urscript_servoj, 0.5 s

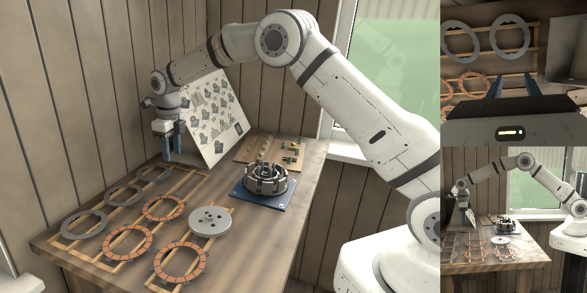R joints 59 48 69 0 64 -13, 406 -572 98, -1 0 -100, -71 -70 0, 46. Torso joints 504. Base. Camera 540 220 507, -31 -84 -44, -94 34 1
servoj([1.0253, 0.8359, 1.2013, -0.0071, 1.1098, -0.2271])
rq_move(147)
set_torso([0.504])
set_base([0.000, 0.000, 0.0000])

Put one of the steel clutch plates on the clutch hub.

servoj([1.0001, 1.1414, 0.7301, -0.0057, 1.2645, -0.2024])
rq_move(149)
set_base([0.000, 0.000, 0.0003])
